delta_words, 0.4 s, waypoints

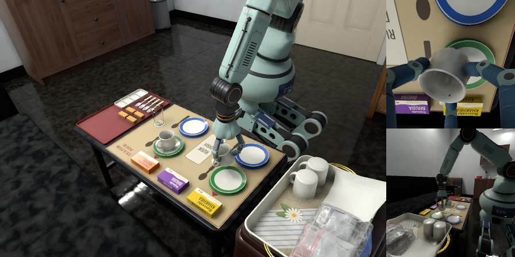R 59 703 754, -1 100 2, 31 2 -95, 56, tips 0 -39 147, 24 15 145, -34 21 146. Base. Camera 1240, -5 62 79, 100 8 0

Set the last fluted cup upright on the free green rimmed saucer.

R right 9 down 20 near 48 ccw 3 tipleft 12 close 15t500519495i490493496m518481493 B500500500
